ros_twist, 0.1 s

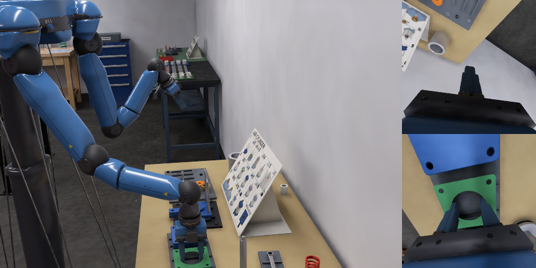R 588 -244 38, 0 0 -100, 94 34 0, 47. L 383 470 334, 40 33 -86, -64 77 0, 0. Base. Camera 894 -1370 843, -21 92 -32, 98 22 -3

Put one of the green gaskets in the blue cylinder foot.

right_twist: {linear: {x: -0.018, y: 0.075, z: 0.164}, angular: {x: 0.00, y: 0.00, z: 0.00}}
right_gripper: {position: 0.050}
left_twist: {linear: {x: 0.000, y: 0.000, z: 0.000}, angular: {x: 0.00, y: 0.00, z: 0.00}}
left_gripper: {position: 0.000}
cmd_vel: {linear: {x: 0.000, y: 0.000}, angular: {z: 0.00}}
